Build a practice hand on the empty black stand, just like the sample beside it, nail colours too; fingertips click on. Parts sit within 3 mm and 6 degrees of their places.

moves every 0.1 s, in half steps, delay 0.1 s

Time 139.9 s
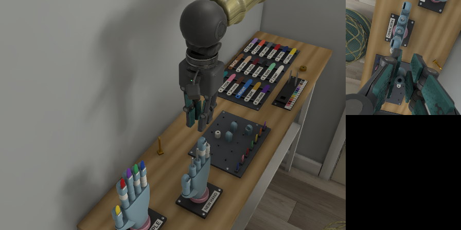C542 R512638400499600499416500554017e596570487

R484514437e468504452
R492526468e480510478
R497520490
hold
hold
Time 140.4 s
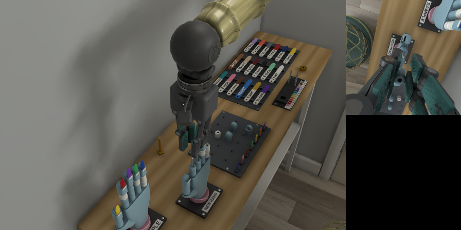C542 R509640386499600499416500554017e589571476

hold
R502500501
R502504501
R502506501
R502508501
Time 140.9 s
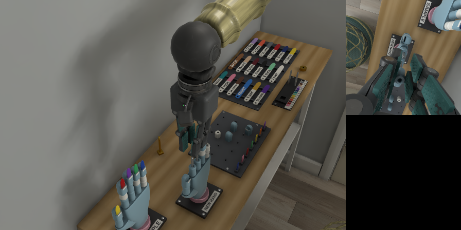C542 R509641386499600499416500554017e589571477

R502510501
R500510500
R500506500
hold
hold
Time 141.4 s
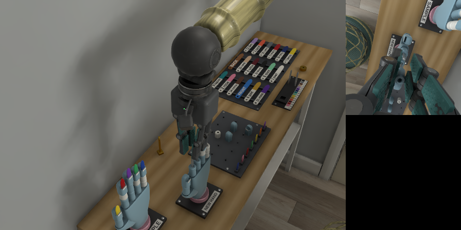C542 R509643386499600499416500554017e589572477

R500518500
R500538500e490518503
R498544499e490522503
R500536500e493516502
R503520499e496508501
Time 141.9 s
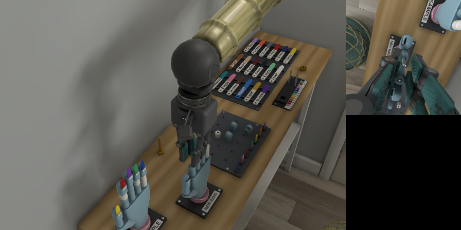C542 R509650386499600499416500554017e588574477

Re497502501
hold
hold
R500502500500502500510
R500502500500502500508
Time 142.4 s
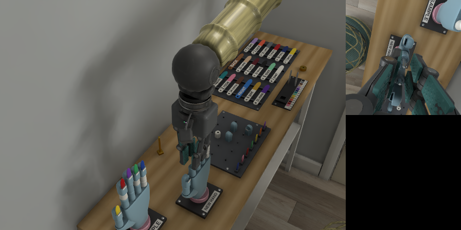C542 R509652386499600499416500554017e587575478

hold
hold
R500496500
R500484500
R501468503
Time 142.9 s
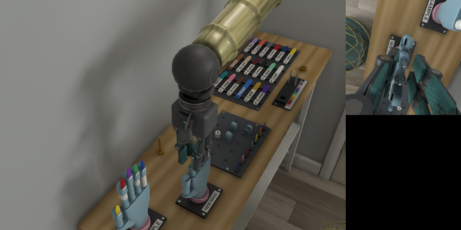C542 R509651386499600499416500554025e587575477

R504448512500504500500e516480508
R510438527497510501500e528478523
R519458560494522504500e547478553
R528486589492534506500e562482577
R530508600492538506500e567490586
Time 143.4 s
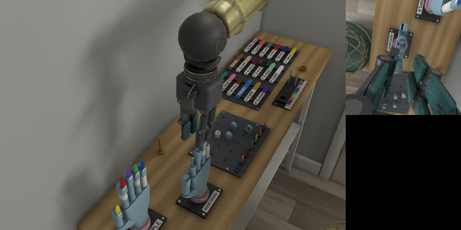C542 R512640395496600496423499564025e594570483

R529524597494536506500e565498580
R527548584496532505500e556508569
R524568575496530505500e545516559
R519578571496528505500e539518552
R519578571496526505500e538518550
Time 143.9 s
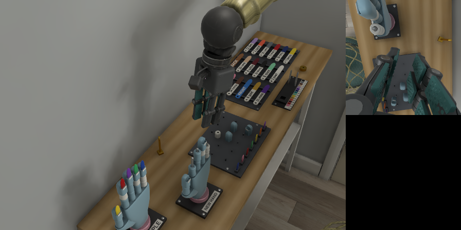C542 R519652419489599493447500585025e610570504

R522576569498526506500e536520547
R523578568498526506500e536520543
R523578568498526506500e535520540
R521574567498526506500e533518537
R517558555500520506500e526514528
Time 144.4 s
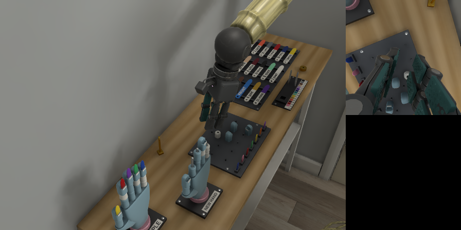C542 R524673438481598494470500595025e619576516

R512542536501514504500
R507520517499508502500
hold
R498500499
hold
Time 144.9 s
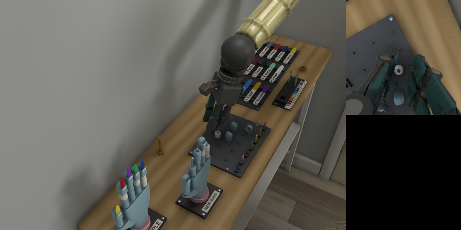C542 R527681445478597495479501598025e624579521

hold
hold
R503512499
R503526499
R503532499
